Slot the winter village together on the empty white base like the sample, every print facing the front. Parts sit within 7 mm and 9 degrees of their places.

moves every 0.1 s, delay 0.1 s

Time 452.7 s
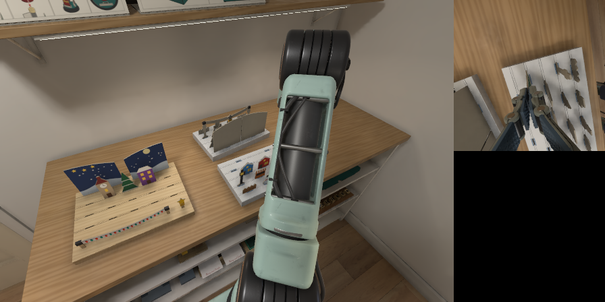C542 R558630414501600500546500411002e533532334 E473543

R500506500
hold
hold
R500500500500500500512
hold
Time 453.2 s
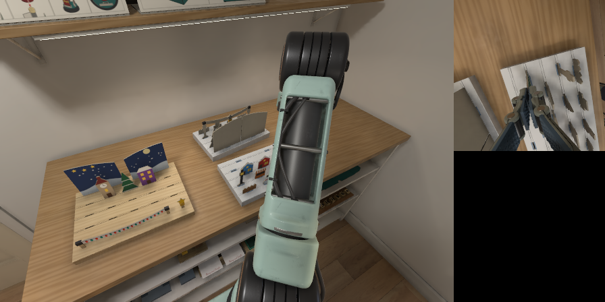C542 R558632414500600500546500411002e533533335 E473543

hold
hold
hold
hold
R500497500
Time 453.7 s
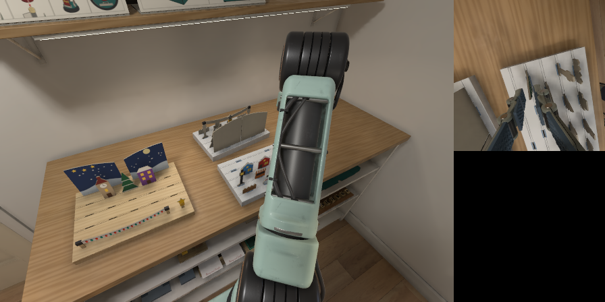C542 R558632414501600500546500411018e533533335 E473543

R500493500
R500486500
R501478500
R497475498
R490479496
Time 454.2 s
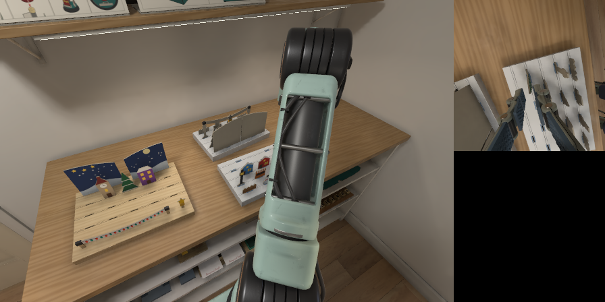C542 R558625414501600501546500411018e533531333 E473543

R479488493
R469495490
R461498487
R454498484
R450499483e477486483
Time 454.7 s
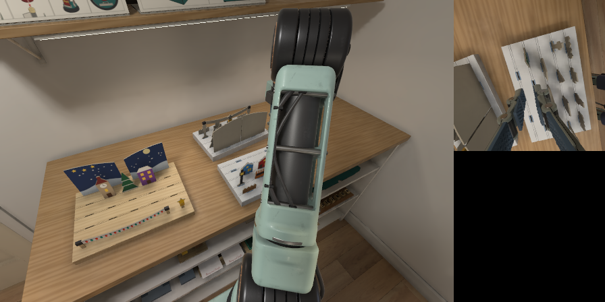C542 R540620408501600501546500411018e525523325 E473543

R448499482
R448499483
R450499482
R449500482
R448499482
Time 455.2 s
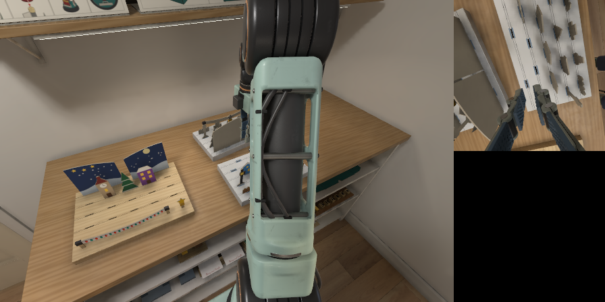C542 R512620398501600501546501411018e514517316 E473543

R449499483
R450500482500501501500
R448499482
R449499482
R449499483
